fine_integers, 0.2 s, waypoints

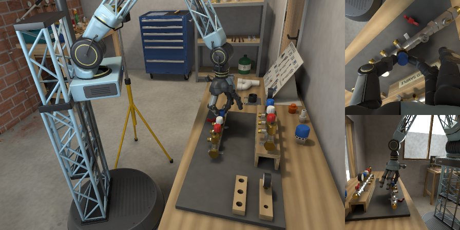R 628 -143 138, 3 1 -100, 90 44 3, 24, tips 0 -24 174, 30 99 175, 0 23 177, -30 97 176. Base. Camera 303 -1137 733, 8 86 -51, 99 -13 -7
62766,-14314,13790,16591,26502,401,2375,0,-2428,17423,3034,9929,17494,0,2277,17684,-3034,9692,17583,0,0,0

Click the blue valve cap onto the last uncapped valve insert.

62721,-14222,12678,16598,26533,401,902,0,720,15894,3034,9910,17505,0,-2526,14869,-3034,9653,17602,-8,0,-2
